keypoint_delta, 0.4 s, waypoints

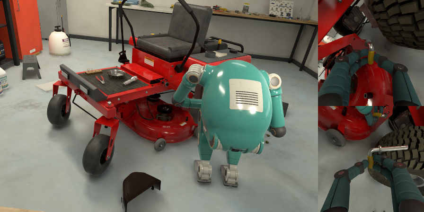R 655 889 1775, -44 56 70, 25 -67 70, 7, tips 0 -13 145, 12 12 146, -12 10 146. L 472 899 1897, -15 39 91, 78 62 -14, 8, tips 0 13 145, 12 -12 146, -12 -12 146. Base. Camera 1189, 4 45 89, 100 -10 0

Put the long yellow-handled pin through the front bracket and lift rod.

R500500500502495505498504495t500519491i500484493m500485492 L483530584438478496452485485t500478489i500519491m500519491 B500500500
